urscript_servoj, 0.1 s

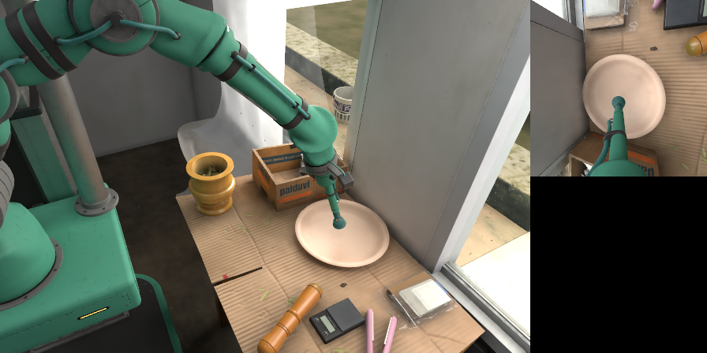R joints -82 27 32 76 -8 30 -114, 153 674 46, 4 32 -95, 16 -94 -31, 40. Torso joints 379. Camera 647 217 704, -70 36 -62, 45 89 0
servoj([-1.4324, 0.4664, 0.5604, 1.3234, -0.1337, 0.5301, -1.9981])
rq_move(0)
set_torso([0.379])

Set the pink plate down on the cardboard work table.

servoj([-1.4325, 0.6235, 0.4756, 1.1911, -0.1962, 0.7544, -2.0561])
